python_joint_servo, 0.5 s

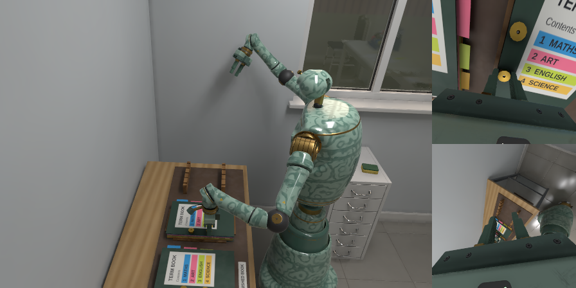R joints 104 41 -46 60 141 -135 -72, 594 -313 501, 31 48 -82, -45 -69 -57, 34. L joints 5 53 4 100 96 -122 -108, 376 484 61, 0 -1 -100, 41 -91 0, 25. Torso joints 335. Base. Camera -63 1501 1193, 33 -79 -52, -91 -40 3
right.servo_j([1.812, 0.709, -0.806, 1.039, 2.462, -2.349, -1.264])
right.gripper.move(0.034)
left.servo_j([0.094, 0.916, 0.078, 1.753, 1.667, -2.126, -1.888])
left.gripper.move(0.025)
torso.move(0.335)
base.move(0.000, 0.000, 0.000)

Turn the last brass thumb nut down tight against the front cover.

right.servo_j([1.810, 0.710, -0.805, 1.039, 2.461, -2.348, -1.266])
left.servo_j([0.093, 0.877, 0.116, 1.756, 1.648, -2.167, -2.716])
left.gripper.move(0.040)
